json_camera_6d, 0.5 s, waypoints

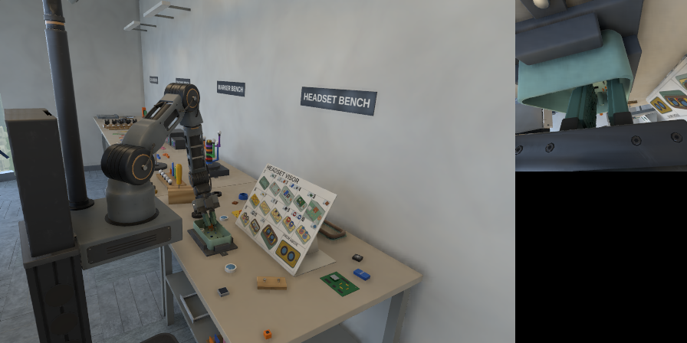R -189 206 1223, 28 95 -11, 85 -19 48, 15. Base. Camera 610, 5 -96 -29
{"arm": {"position": [-0.189, 0.206, 1.223], "rotation": [-0.440, 0.231, 0.868, 0.853, -0.195, 0.484], "gripper": 0.015}, "base": [0.000, 0.000, 0.000]}

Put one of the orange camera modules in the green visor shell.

{"arm": {"position": [-0.189, 0.209, 1.226], "rotation": [-0.440, 0.231, 0.868, 0.853, -0.195, 0.484], "gripper": 0.012}, "base": [0.000, 0.000, 0.000]}
